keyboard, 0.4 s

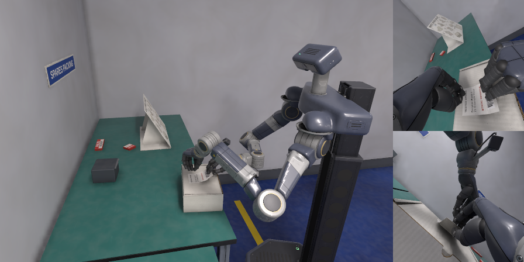R 64 612 1025, -82 57 -9, -54 -81 -24, 0, tips 16 36 124, 23 48 124, 6 46 125, -10 42 56, -22 41 51. L 1 590 1015, -6 99 13, 46 14 -88, 0, tips 12 -44 122, 21 -50 125, 3 -52 126, -13 -51 121, -28 -53 109. Base. Camera 1552, 0 38 93, 100 -1 0

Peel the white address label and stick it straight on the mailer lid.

L> d5 f28 w1
